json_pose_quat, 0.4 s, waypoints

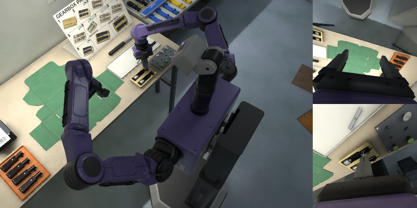R 484 -236 55, -25 17 -95, -54 -84 -1, 1. L 427 190 309, 0 0 -100, 0 100 0, 94. Base. Camera -108 499 1260, 29 -41 -86, -82 -57 0
{"right": {"position": [0.484, -0.236, 0.055], "rotation": [0.048, -0.948, 0.277, 0.148], "gripper": 0.001}, "left": {"position": [0.427, 0.190, 0.309], "rotation": [0.000, 0.000, -1.000, 0.000], "gripper": 0.094}, "base": [0.000, 0.000, 0.000]}

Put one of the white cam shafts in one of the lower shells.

{"right": {"position": [0.476, -0.212, 0.043], "rotation": [0.000, -0.998, 0.059, -0.025], "gripper": 0.004}, "left": {"position": [0.427, 0.189, 0.309]}, "base": [0.000, 0.000, -0.001]}
